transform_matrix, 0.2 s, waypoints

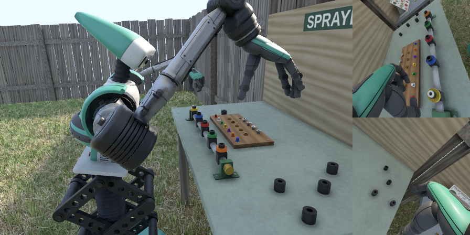R 452 -397 356, 1 0 -100, 100 0 1, 96, tips 15 -12 123, 21 106 124, 4 106 125, -13 107 122, -28 104 102. L 440 447 188, 7 3 -100, -47 88 0, 21, tips 16 -22 107, 17 -72 108, 6 -43 74, -9 -40 66, -21 -39 59. Base. Camera 190 -925 485, 9 95 -31, 99 -11 -5
right matrix: -0.001 1.000 0.007 0.452 1.000 0.001 -0.004 -0.397 -0.004 0.007 -1.000 0.356; gripper: 0.096; thumb: 0.015 -0.012 0.123; index: 0.021 0.106 0.124; middle: 0.004 0.106 0.125; ring: -0.013 0.107 0.122; little: -0.028 0.104 0.102
left matrix: -0.882 -0.466 0.069 0.440 -0.465 0.885 0.033 0.447 -0.077 -0.003 -0.997 0.188; gripper: 0.021; thumb: 0.016 -0.022 0.107; index: 0.017 -0.072 0.108; middle: 0.006 -0.043 0.074; ring: -0.009 -0.040 0.066; little: -0.021 -0.039 0.059
base: 0.000 0.000 0.000

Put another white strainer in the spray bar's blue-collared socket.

right matrix: -0.001 1.000 -0.001 0.453 1.000 0.001 0.001 -0.397 0.001 -0.001 -1.000 0.356
left matrix: -0.866 -0.501 0.007 0.441 -0.501 0.866 0.000 0.448 -0.006 -0.004 -1.000 0.193; thumb: 0.016 -0.021 0.107; index: 0.016 -0.073 0.108; ring: -0.010 -0.040 0.065
